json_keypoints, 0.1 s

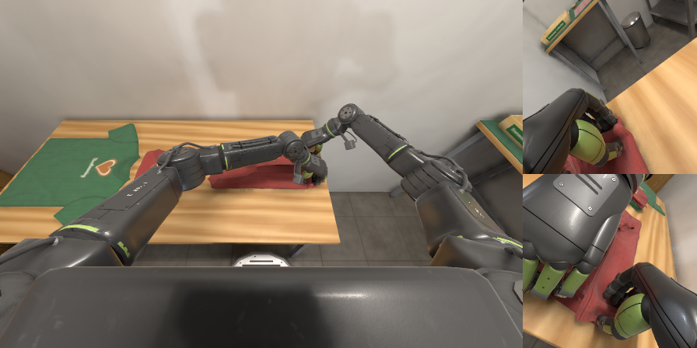R 537 -189 18, 0 0 -100, 0 100 0, 24, tips 15 25 125, 21 65 126, 4 64 125, -12 62 121, -27 66 109. L 417 -190 17, 1 -1 -100, 1 100 -1, 24, tips 15 -26 124, 21 -64 126, 4 -65 125, -13 -62 122, -28 -67 109. Base. Head 0 58. Camera 91 -2 597, 53 0 -85, 0 -100 0
{"right": {"points": [536.9, -189.1, 138.3, 536.9, -210.5, 18.2, 536.7, -166.5, 18.4], "thumb": [14.8, 25.2, 124.8], "index": [21.0, 64.9, 125.5], "middle": [4.2, 63.6, 125.3], "ring": [-12.3, 62.2, 121.3], "little": [-27.3, 65.9, 109.1]}, "left": {"points": [416.1, -188.8, 137.3, 417.5, -168.1, 17.2, 417.2, -211.7, 17.6], "thumb": [15.1, -25.9, 124.3], "index": [20.9, -64.3, 125.6], "middle": [4.0, -64.8, 124.7], "ring": [-12.6, -62.3, 122.0], "little": [-27.9, -66.7, 109.1]}, "base": [0.0, 0.0, 0.000], "head": [0.001, 1.012]}

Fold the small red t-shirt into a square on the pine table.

{"right": {"points": [536.3, -186.2, 134.0, 535.9, -201.8, 13.9, 535.8, -168.9, 14.1], "thumb": [14.9, 30.9, 124.6], "index": [21.0, 59.4, 125.5], "middle": [4.2, 58.2, 125.4], "ring": [-12.3, 57.7, 121.7], "little": [-27.4, 60.9, 109.1]}, "left": {"points": [416.5, -185.3, 132.6, 417.4, -168.1, 12.6, 417.3, -203.6, 12.7], "thumb": [15.0, -29.9, 124.3], "index": [20.9, -58.2, 125.6], "middle": [4.0, -60.8, 125.7], "ring": [-12.6, -56.3, 122.0], "little": [-27.9, -61.7, 109.1]}, "base": [0.0, 0.2, 0.000]}
